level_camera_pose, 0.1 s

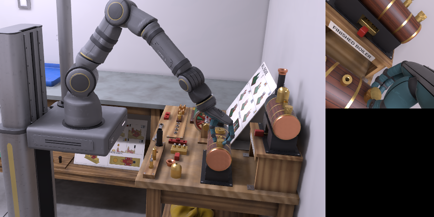R 202 490 1070, 0 100 1, 94 1 -33, 17, tips 12 24 104, 21 53 105, 5 53 105. Base. Camera 636, 1 34 94, 100 -4 0
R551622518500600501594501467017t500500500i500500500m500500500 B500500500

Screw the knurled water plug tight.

R551623517499600501570501429002t503515496i499494498m500493497
